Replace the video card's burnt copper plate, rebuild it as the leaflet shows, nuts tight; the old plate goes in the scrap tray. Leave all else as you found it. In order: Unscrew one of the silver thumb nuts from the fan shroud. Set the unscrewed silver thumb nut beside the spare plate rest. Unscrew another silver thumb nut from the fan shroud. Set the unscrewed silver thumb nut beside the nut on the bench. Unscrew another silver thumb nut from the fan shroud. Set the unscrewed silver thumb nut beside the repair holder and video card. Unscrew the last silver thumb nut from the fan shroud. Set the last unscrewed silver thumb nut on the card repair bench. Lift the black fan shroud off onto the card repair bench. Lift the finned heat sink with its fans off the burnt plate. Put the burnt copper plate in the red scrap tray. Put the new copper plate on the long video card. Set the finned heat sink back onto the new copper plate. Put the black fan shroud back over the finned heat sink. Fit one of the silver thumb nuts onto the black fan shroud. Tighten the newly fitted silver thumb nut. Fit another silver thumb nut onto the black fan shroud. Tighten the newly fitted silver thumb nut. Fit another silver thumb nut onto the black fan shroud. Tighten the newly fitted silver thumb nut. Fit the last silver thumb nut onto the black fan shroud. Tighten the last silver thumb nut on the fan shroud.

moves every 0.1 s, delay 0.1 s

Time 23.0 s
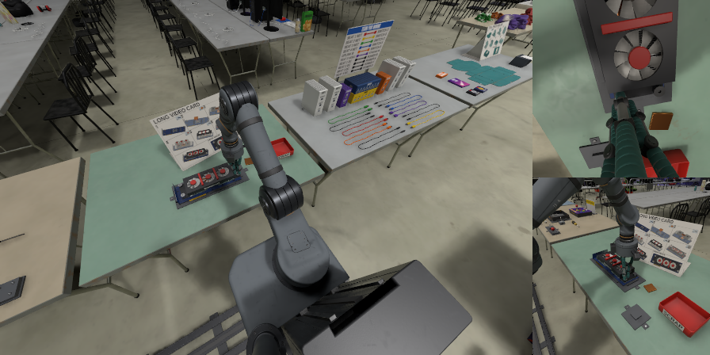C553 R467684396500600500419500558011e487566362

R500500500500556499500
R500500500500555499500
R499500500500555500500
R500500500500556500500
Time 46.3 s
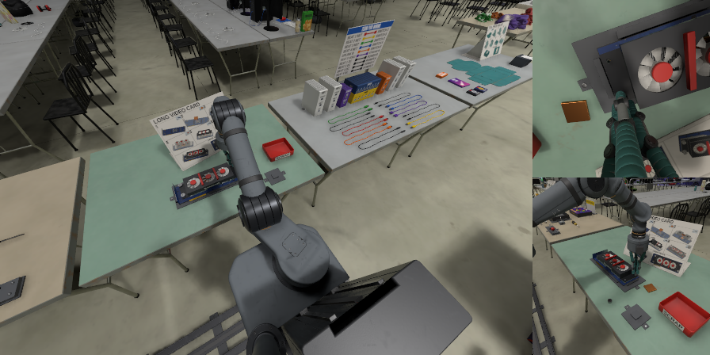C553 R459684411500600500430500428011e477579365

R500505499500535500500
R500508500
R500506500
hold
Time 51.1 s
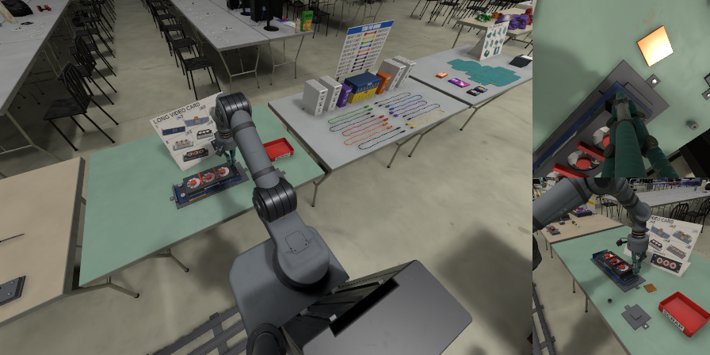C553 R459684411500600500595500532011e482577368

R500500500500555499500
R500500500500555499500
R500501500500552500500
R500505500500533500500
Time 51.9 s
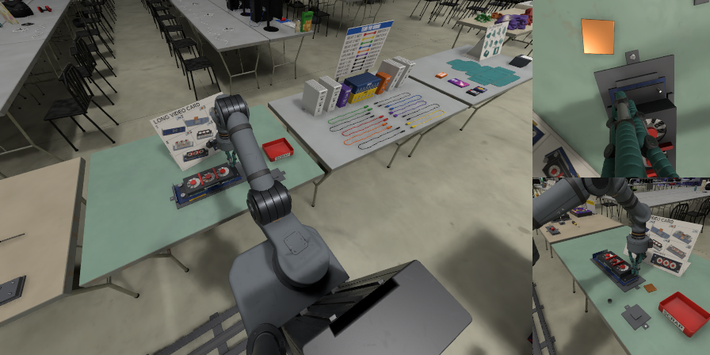C553 R459684412500600500590500456011e479578368

R500506500500439500500
R500506500500439500500
R500506500499438500500
R500506500499438500500
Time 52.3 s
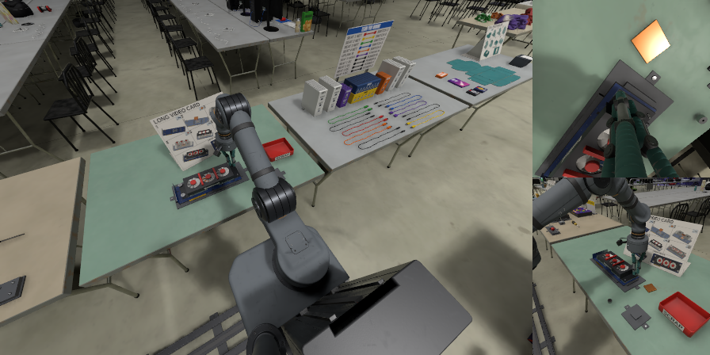C553 R458684412500600501591500541011e481577369

R501506500500439500500
R501506500500439500500
R501506500499443500500
R501502500499464500500
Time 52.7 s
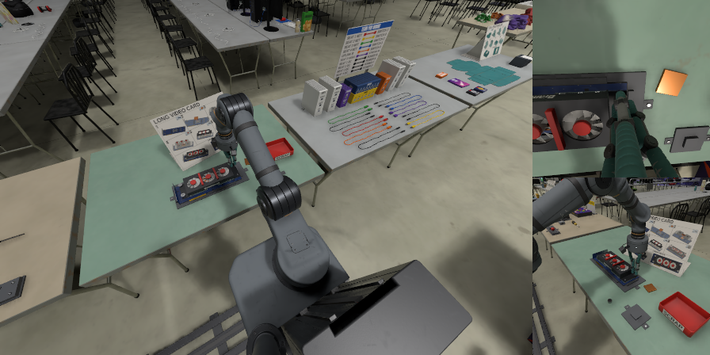C553 R458684411500600501525500597011e482578369

R501498500500486500500
hold
R500498500
hold
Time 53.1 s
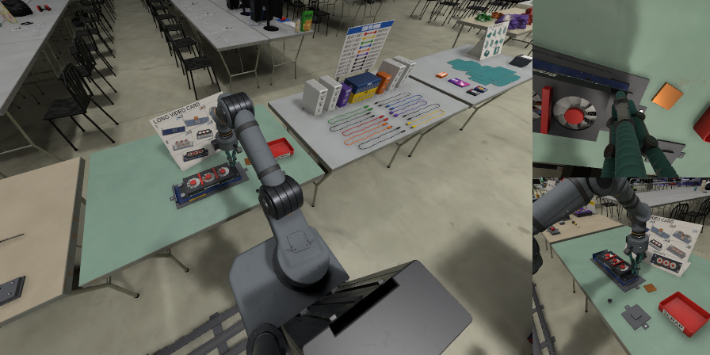C553 R459684411500600500504500600011e483577369

hold
R500500500500500500514
hold
hold
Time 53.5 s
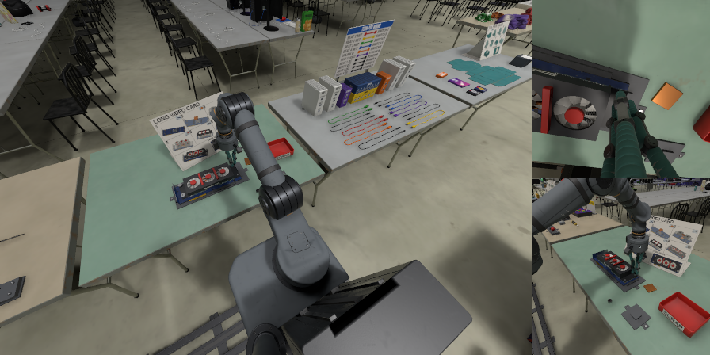C553 R459684411500600500504500600014e484577369

hold
hold
R500503500
R500505500
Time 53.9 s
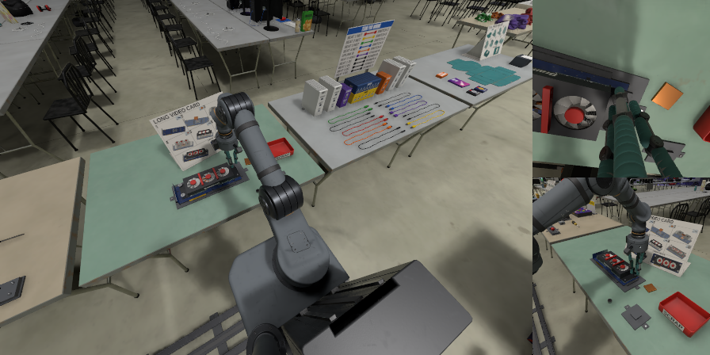C553 R459684411500600500504500600025e484577369

R500507500
R500506500
R500504500
hold
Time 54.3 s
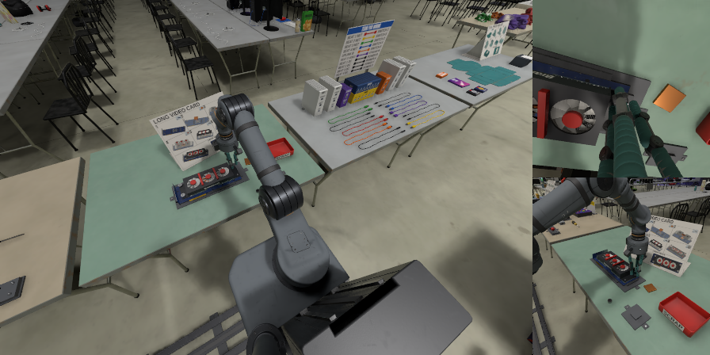C553 R459686411500600500504500600025e483578369

hold
hold
R500500500500500500487
hold
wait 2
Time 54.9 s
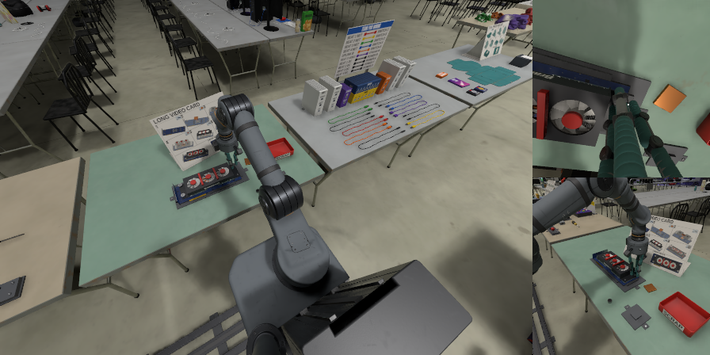C553 R459686411500600500504500600021e483579370

hold
hold
hold
R500500500500500500490
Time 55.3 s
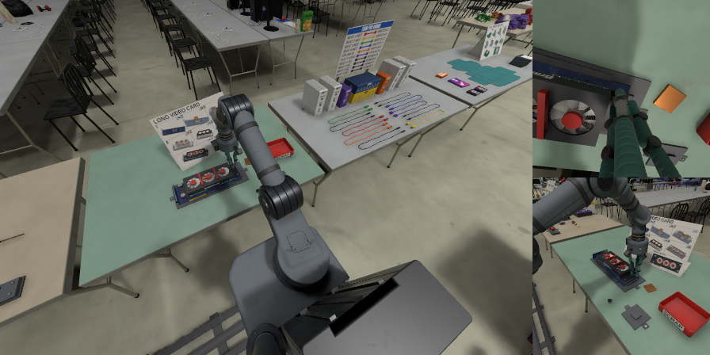C553 R459686411500600500504500600019e483579370

R500498500
R500496500
R500495500
hold
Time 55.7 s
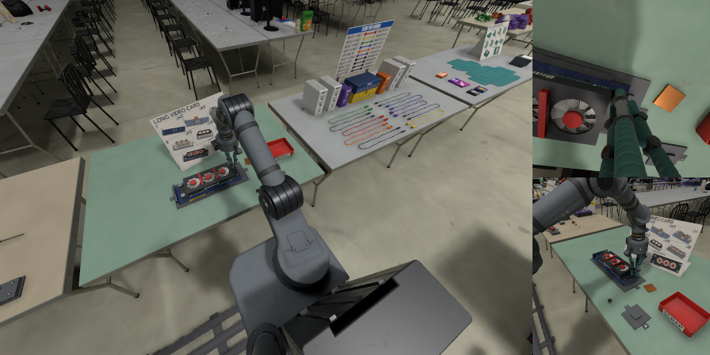C553 R459686411500600500504500600019e483578369

hold
hold
R500492500
R501484499500502500500
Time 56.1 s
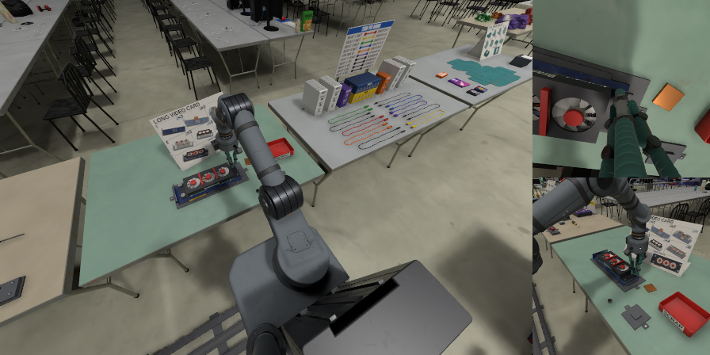C553 R459685411500600500504500600018e483578369

R507478493500510500500
R515477485499521499500
R523484477499534499500
R528494471499543499500
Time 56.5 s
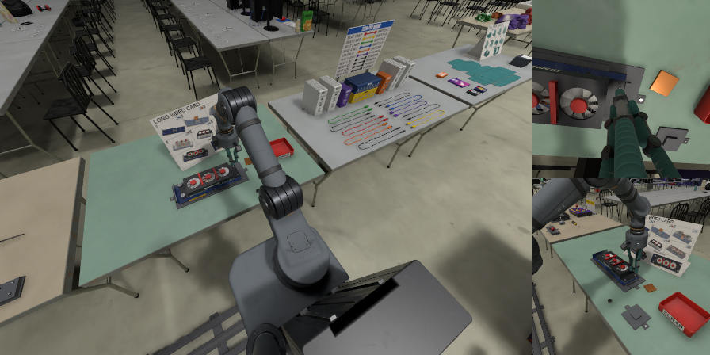C553 R462677408500600501520499598018e486570365

R529499470500547500500
R528501471499548500500
R527503472499548499500
R526507473499548499500
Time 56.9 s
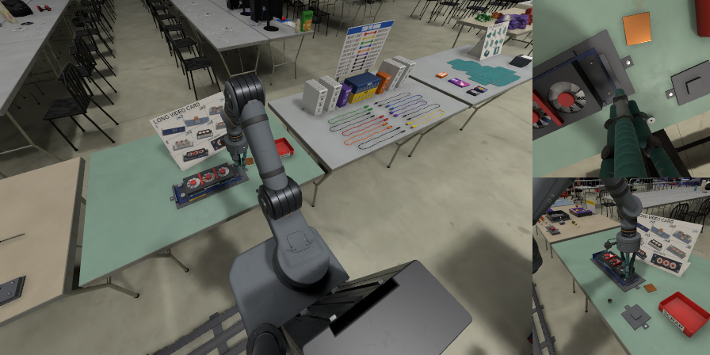C553 R474675396499600501577500564018e492559359

R525515474499549499500
R523522477499547499500
R516528484499541499500
R509531490500534499500
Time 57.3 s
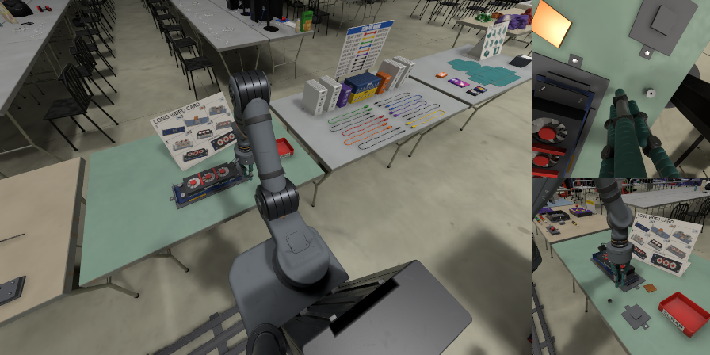C553 R485681385500600500600500497018e495557357

R504527496500522500500
R501519498501511500500
R500511500
R500506500
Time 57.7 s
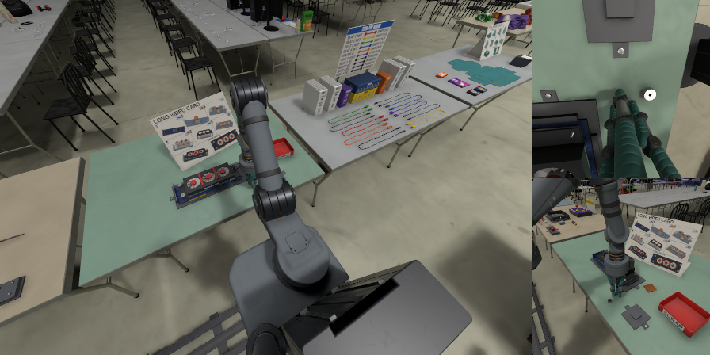C553 R487693382500600500593500462018e494564363

R500503500500500500500
hold
hold
R500502500499500500510
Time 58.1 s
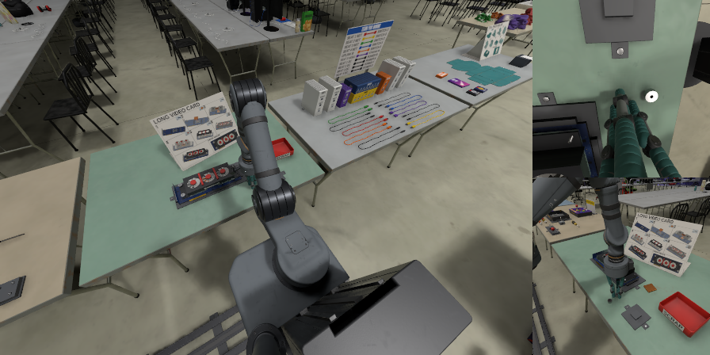C553 R487694382500600500592500462018e493565364

hold
hold
hold
R500495500
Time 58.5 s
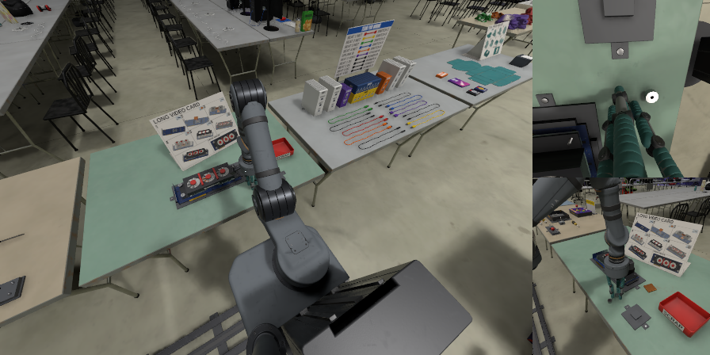C553 R487695382500600500592500462029e493565364

R500487500
R498477500500504500500
R495467500500511500500
R486462499500517499500
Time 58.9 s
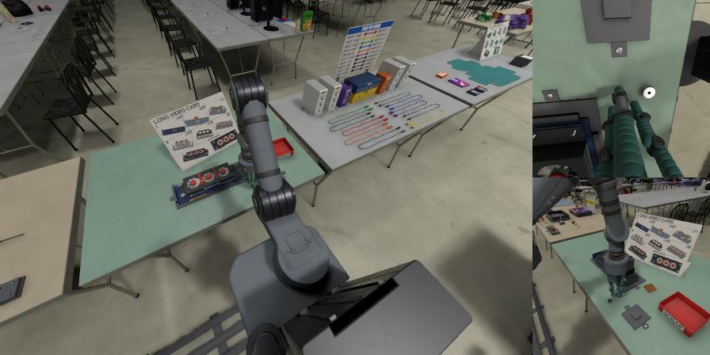C553 R487689382500600500592500460029e494561361

R474462499500523499500
R461469498500528500500
R452480498500531500500
R447490497499532499500
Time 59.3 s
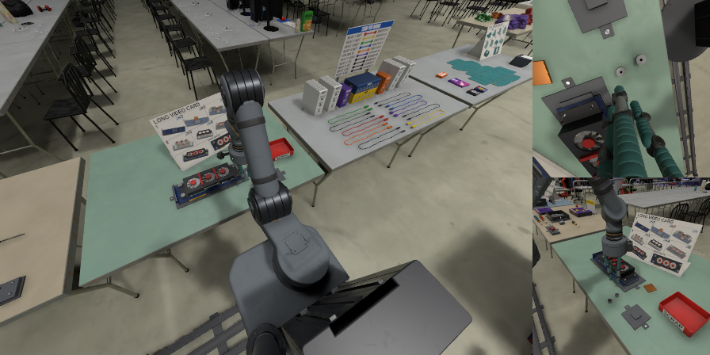C553 R476674382500600501574501433029e490553349

R445497497499534499500
R445500498500535500500
R445500498501535501500
R445500497501536500500
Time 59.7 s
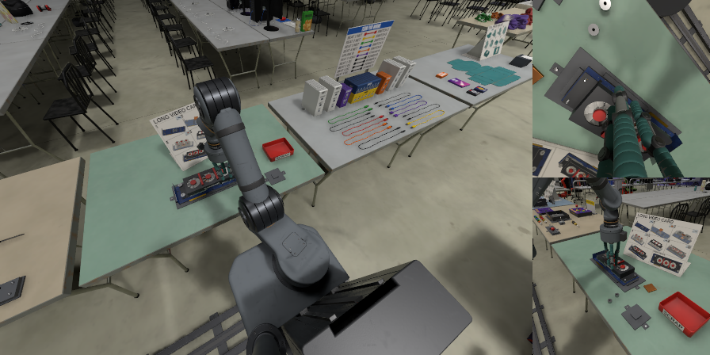C553 R453671380501600499532499405029e476557345

R446500497501536500500
R445501497501535501500
R446500498501533501500
R446500498500532500500
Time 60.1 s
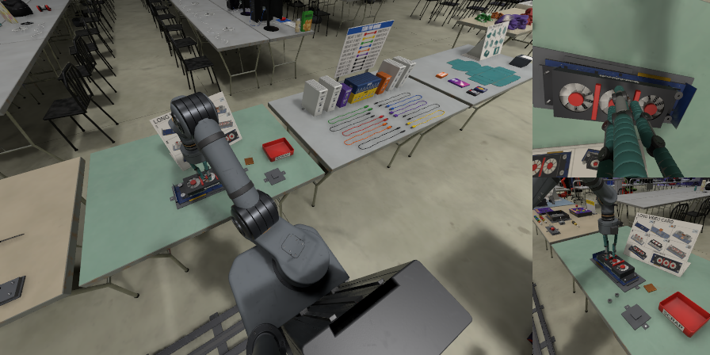C553 R430671379501600500479500402029e461565342

R445501497500530500500
R448501498501525501500
R455500499502520501500
R465499500501515501500
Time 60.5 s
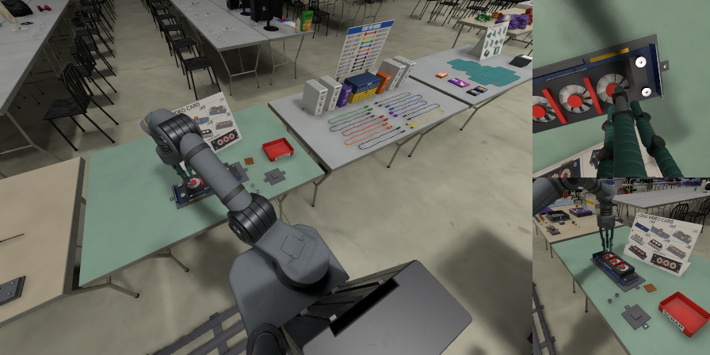C553 R407671378501600499439500420029e448579341

R474500500501510501500
R484500501501505501500
R493500501
R498500502500500501500
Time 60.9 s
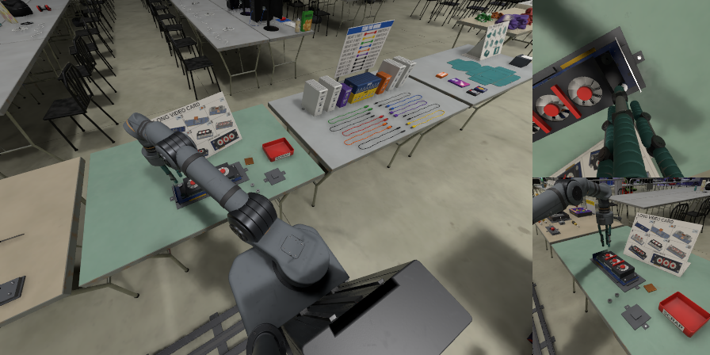C553 R395671377501600500427501432029e441592341

hold
hold
hold
R499506499500500500482
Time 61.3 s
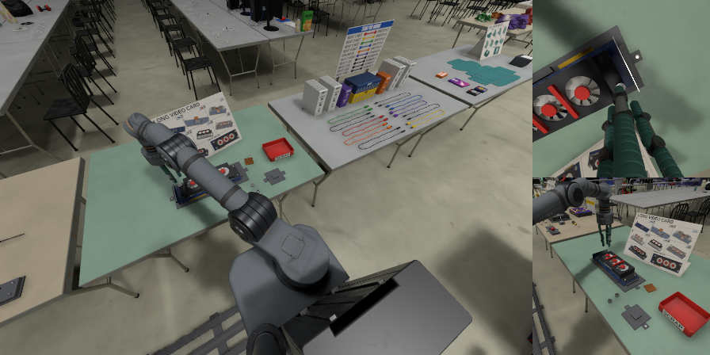C553 R395671377500600500427500432029e441593341

R499514499
R499521500
R499524501
R500522500
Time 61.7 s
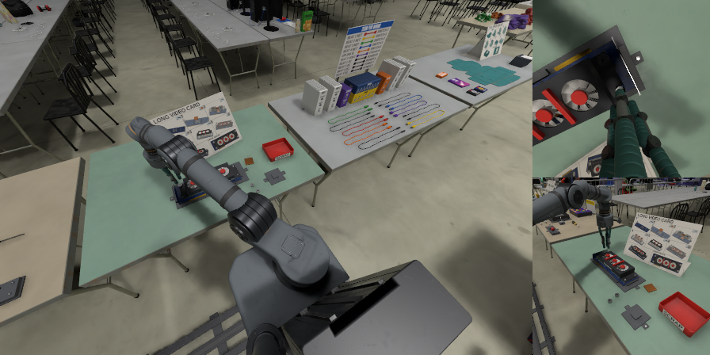C553 R394676377500600500427500432014e440596341

R500517500
R500512500500500501500
R500510501
R500510501
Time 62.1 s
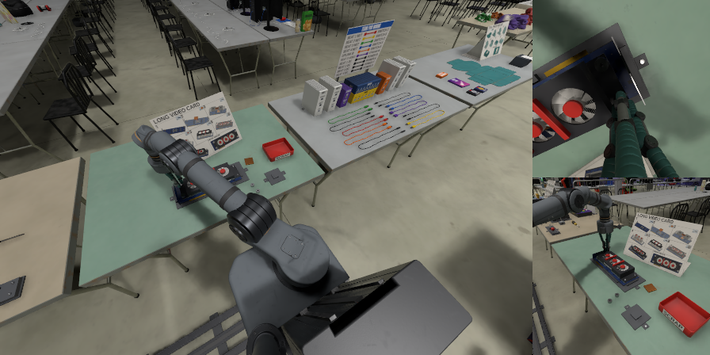C553 R394684377500600500427500432011e440599342

R499513500500496500500
R499514500500475500500
R499514501500452499500
R500514501499442499500
